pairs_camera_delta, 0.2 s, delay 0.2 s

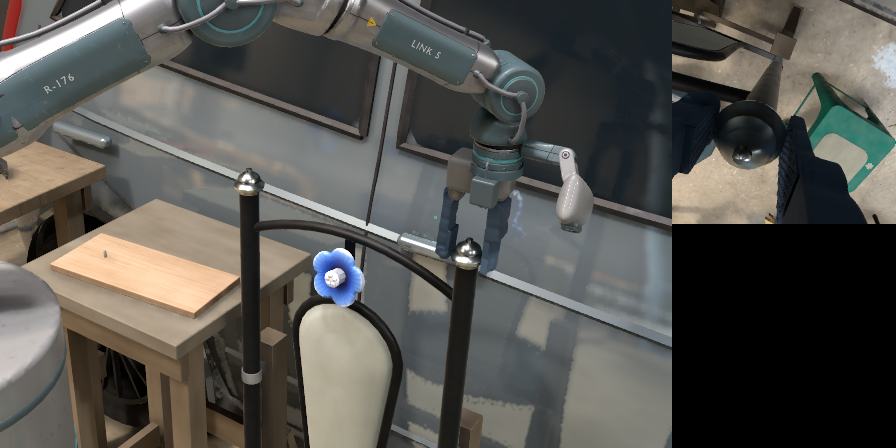R 201 50 1291, -4 89 45, 87 25 -42, 46. Base. Camera 1623, 3 -89 -46

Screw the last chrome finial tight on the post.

position x=-1 y=+0 z=+0 rotation rx=-0.1 ry=+0.4 rz=+0.3 grip=+15 | base forward=+0 left=+0 turn_left=+0.0
